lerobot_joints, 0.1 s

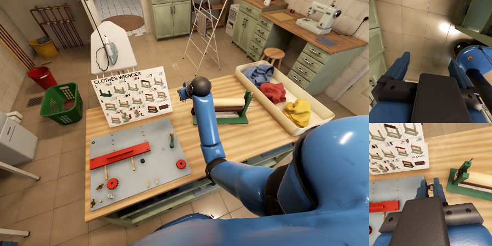R joints 2 23 116 4 -96 -4, 642 -226 1101, 68 3 -73, 5 -100 0, 17. L joints 62 26 71 0 -97 -62, 322 669 842, 0 0 -100, 0 -100 0, 94. Torso joints 706. Base. Head -21 52. Camera 100 -26 1624, 57 -21 -79, -35 -94 0
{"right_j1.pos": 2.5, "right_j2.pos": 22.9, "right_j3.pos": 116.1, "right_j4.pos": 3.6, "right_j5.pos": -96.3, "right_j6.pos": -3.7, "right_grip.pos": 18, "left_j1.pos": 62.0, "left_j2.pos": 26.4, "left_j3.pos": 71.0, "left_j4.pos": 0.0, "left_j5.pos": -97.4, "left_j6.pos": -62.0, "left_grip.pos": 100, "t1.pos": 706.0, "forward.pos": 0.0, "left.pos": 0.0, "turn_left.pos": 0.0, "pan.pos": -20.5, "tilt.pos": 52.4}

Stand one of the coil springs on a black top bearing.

{"right_j1.pos": 5.5, "right_j2.pos": 26.1, "right_j3.pos": 110.6, "right_j4.pos": -0.4, "right_j5.pos": -93.9, "right_j6.pos": 0.3, "right_grip.pos": 9, "left_j1.pos": 62.0, "left_j2.pos": 26.4, "left_j3.pos": 71.0, "left_j4.pos": 0.0, "left_j5.pos": -97.4, "left_j6.pos": -62.0, "left_grip.pos": 100, "t1.pos": 706.0, "forward.pos": 0.0, "left.pos": 0.1, "turn_left.pos": 0.0, "pan.pos": -20.6, "tilt.pos": 52.4}
